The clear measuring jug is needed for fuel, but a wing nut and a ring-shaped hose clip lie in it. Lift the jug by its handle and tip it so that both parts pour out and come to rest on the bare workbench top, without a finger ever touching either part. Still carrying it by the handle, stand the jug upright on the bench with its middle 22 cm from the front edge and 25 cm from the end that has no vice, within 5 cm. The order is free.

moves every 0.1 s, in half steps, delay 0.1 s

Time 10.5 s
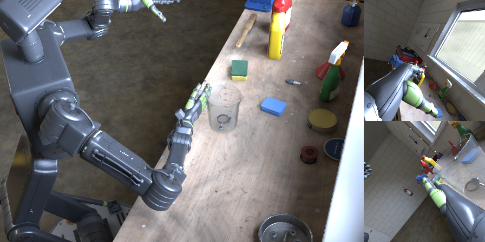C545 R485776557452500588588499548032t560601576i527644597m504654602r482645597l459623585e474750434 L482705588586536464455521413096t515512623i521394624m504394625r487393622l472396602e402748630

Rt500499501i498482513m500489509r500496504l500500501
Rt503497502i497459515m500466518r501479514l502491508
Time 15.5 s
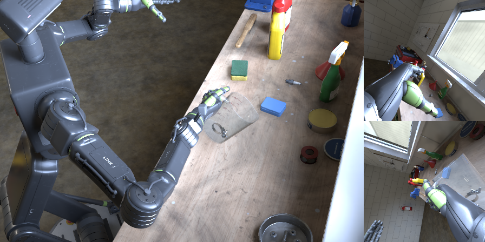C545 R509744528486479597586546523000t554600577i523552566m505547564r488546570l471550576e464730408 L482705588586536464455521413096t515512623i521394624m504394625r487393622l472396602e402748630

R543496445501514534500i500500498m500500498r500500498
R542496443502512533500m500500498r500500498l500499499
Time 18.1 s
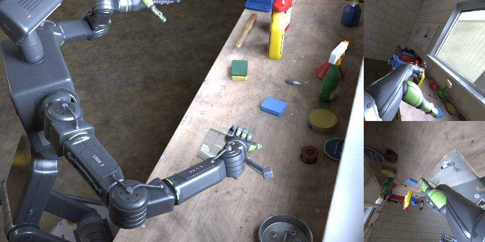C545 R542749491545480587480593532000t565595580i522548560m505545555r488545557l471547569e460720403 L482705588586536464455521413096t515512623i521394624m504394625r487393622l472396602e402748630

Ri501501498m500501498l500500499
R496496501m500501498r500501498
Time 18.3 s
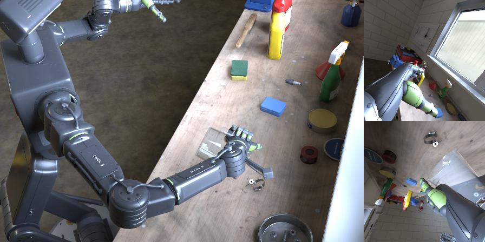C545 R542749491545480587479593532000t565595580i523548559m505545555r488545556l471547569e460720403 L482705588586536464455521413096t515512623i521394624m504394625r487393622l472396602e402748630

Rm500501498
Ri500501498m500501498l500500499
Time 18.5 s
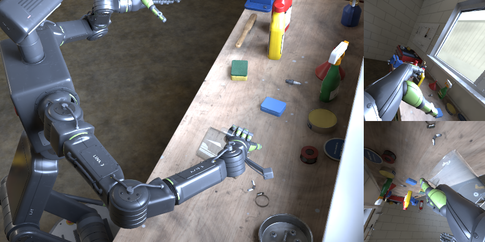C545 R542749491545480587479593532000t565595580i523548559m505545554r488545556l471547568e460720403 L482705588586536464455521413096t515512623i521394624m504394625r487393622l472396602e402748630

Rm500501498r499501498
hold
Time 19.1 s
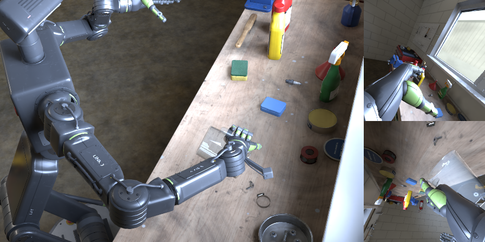C545 R542749491545480587479593532000t565595580i523547558m505545553r487544555l471547566e460720403 L482705588586536464455521413096t515512623i521394624m504394625r487393622l472396602e402748630

Rr500501498
R496496501
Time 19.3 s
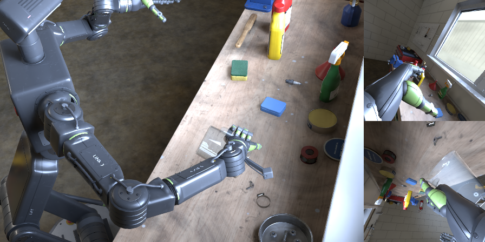C545 R542749491545480587479593532000t565595580i523547557m505545553r488544554l471547566e460720403 L482705588586536464455521413096t515512623i521394624m504394625r487393622l472396602e402748630

R494494502499498498500i500501498l500500499
R492490501497498493500r500501498
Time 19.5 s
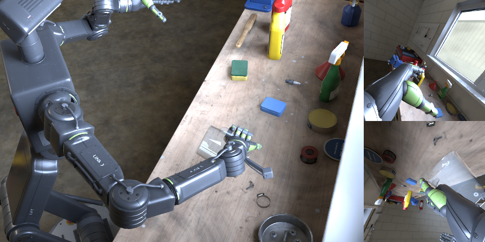C545 R541749491544480587480593531000t565595580i523547557m505545553r488544554l471547566e460720403 L482705588586536464455521413096t515512623i521394624m504394625r487393622l472396602e402748630

R489486500493496488500
R484480498488492481500l500500499
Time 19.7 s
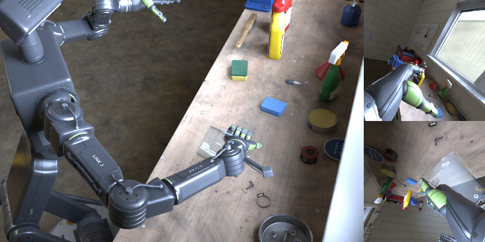C545 R541747491542480588484594529000t565595580i523546557m505544553r488544554l471547565e459719402 L482705588586536464455521413096t515512623i521394624m504394625r487393622l472396602e402748630

R480476497486490475500r500501498
R478476498486490471500
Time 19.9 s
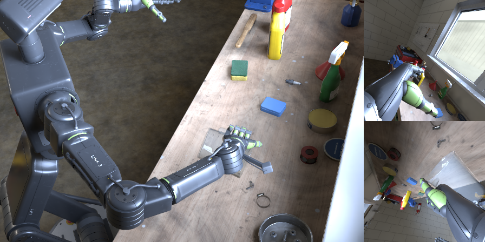C545 R539745491537481591492597524000t565595580i523546557m505544553r488544553l471547564e457718401 L482705588586536464455521413096t515512623i521394624m504394625r487393622l472396602e402748630

R478478498486492469500l500500499
R477480496485492467500r500501498
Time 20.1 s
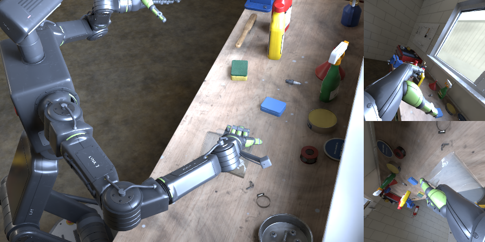C545 R536743490531481593503598519000t565595580i523546557m505544553r488544553l471547564e455718400 L482705588586536464455521413096t515512623i521394624m504394625r487393622l472396602e402748630

R477484496485494467500
R475490497485494467500l500500499
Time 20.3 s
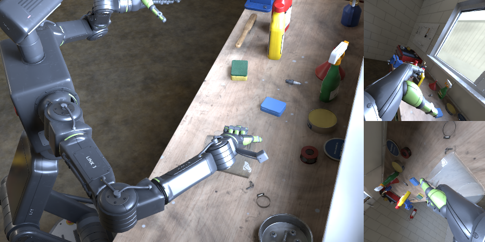C545 R534742490527483595515598513000t565595580i523546557m505544553r488544553l471547564e453717398 L482705588586536464455521413096t515512623i521394624m504394625r487393622l472396602e402748630

R476494494486496465500
R476496494486496465500
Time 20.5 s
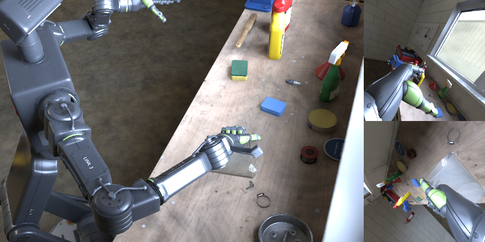C545 R531741489523484596528595509000t565595580i523546557m505544553r488543552l471546563e450716396 L482705588586536464455521413096t515512623i521394624m504394625r487393622l472396602e402748630

R476496494487496466500r500501498l500500499
R476496494487498466500
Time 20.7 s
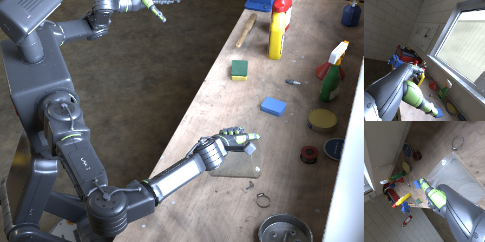C545 R529741489520486597538592506000t565595580i523546557m505544553r488543552l471546563e449716396 L482705588586536464455521413096t515512623i521394624m504394625r487393622l472396602e402748630

R476496494488498464500
R478498494489498466500l500500499
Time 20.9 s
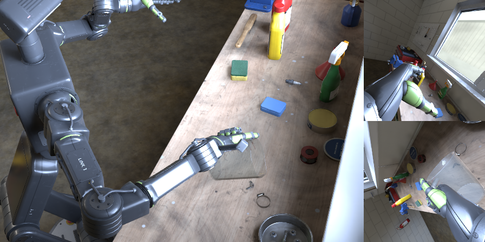C545 R526741488516488598553585501000t565595580i523546557m505544553r488543552l471546562e445714394 L482705588586536464455521413096t515512623i521394624m504394625r487393622l472396602e402748630

R477500492489500466500
R477502490491504465500
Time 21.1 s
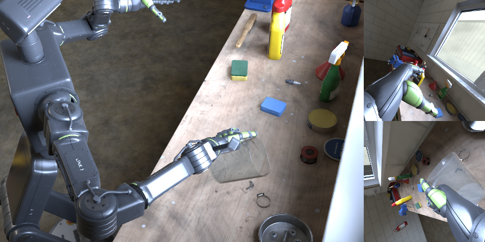C545 R524741487515490598563577498000t565595580i523546557m505544553r488543552l471546562e442714392 L482705588586536464455521413096t515512623i521394624m504394625r487393622l472396602e402748630

R479504491492506473500l500500499
R484504493493506483500
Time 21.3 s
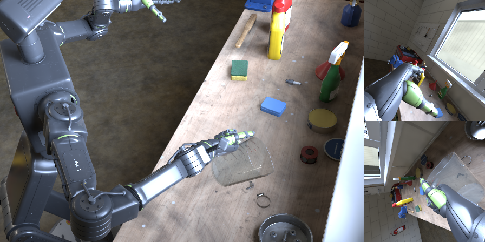C545 R522742486516491598571570495000t565595580i523546557m505544553r488543552l471546562e440713391 L482705588586536464455521413096t515512623i521394624m504394625r487393622l472396602e402748630

R488504492497506486500
R488504492497508486500r500501498l500500499
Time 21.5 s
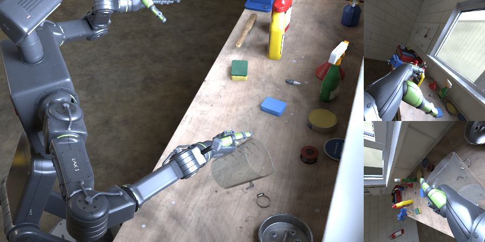C545 R521743485517492598575566492000t565595580i523546557m505544553r488543552l471546561e438712391 L482705588586536464455521413096t515512623i521394624m504394625r487393622l472396602e402748630

R489502494494508485500e496476500
R486502497495506487500e503466503 Le502500499
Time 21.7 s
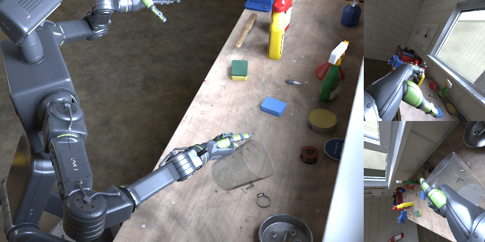C545 R520743484520492598578561489000t565595580i523546557m505544553r488543551l471545561e438710391 L482705588586536464455521413096t515512623i521394624m504394625r487393622l472396602e402748630

R488504496496506489500l500500499e504468505
R488504498496506489500
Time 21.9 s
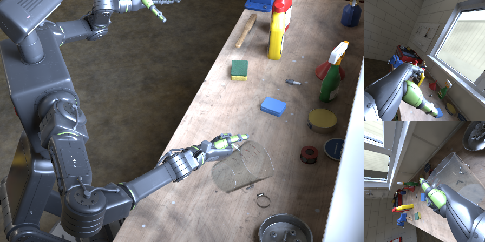C545 R519744483522492597580558487000t565595580i523546557m505544553r488543551l471545561e438706391 L482705588586536464455521413096t515512623i521394624m504394625r487393622l472396602e402748630

R490504495496508489500r499501498
R489504494496508489500l500500499
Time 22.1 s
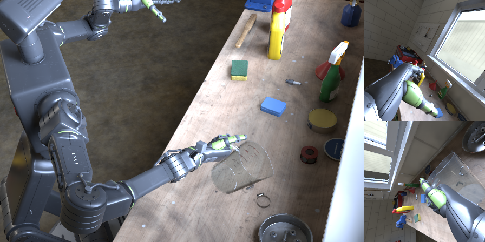C545 R518745483524493597582554483000t565595580i523546557m505544553r488543551l471545561e438704391 L482705588586536464455521413096t515512623i521394624m504394625r487393622l472396602e402748630

R485508489493512481500
R477514485490518474500r500501498
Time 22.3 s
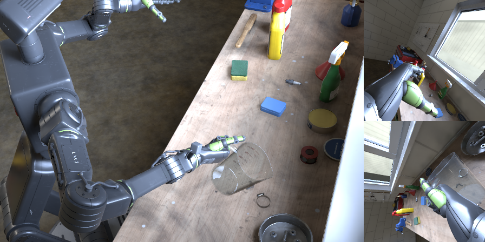C545 R517746481528493596585549479000t565595580i523546557m505544553r487543550l471545560e438703392 L482705588586536464455521413096t515512623i521394624m504394625r487393622l472396602e402748630

R474516482486520471500l500500499
R474516482485520472500
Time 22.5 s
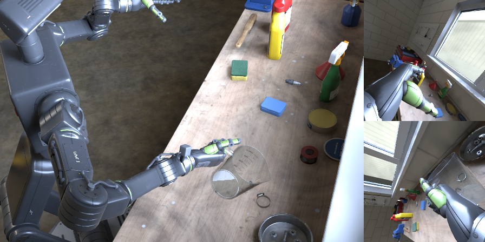C545 R515748479535494594588538470000t565595580i523546557m505544553r487543550l471545560e439703392 L482705588586536464455521413096t515512623i521394624m504394625r487393622l472396602e402748630

R473518481485522474500r500501498
R472520479486524475500l500500499
